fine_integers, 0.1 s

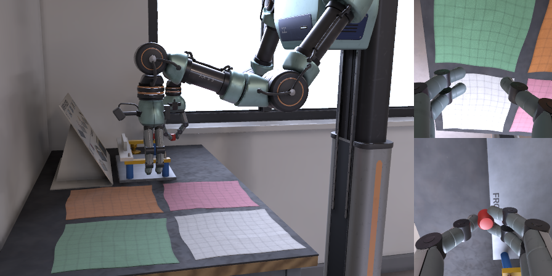R 427 -359 126, 0 0 -100, 100 -1 0, 8, tips 0 -12 144, 12 14 146, -12 12 146. L 566 237 177, 1 0 -100, 5 -100 0, 45, tips 0 32 145, 12 -31 147, -12 -30 146. Base. Camera 656 1197 426, -22 -96 -19, -98 22 1
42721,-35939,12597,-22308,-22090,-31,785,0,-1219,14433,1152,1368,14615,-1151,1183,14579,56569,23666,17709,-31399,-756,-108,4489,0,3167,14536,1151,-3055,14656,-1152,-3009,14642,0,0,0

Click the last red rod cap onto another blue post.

44280,-32203,12488,-22301,-22098,-20,0,0,962,13249,1152,-626,13719,-1152,-614,13780,56570,23689,17698,-31411,-757,-103,4494,0,3208,14494,1152,-3077,14647,-1151,-3005,14634,-1,0,1
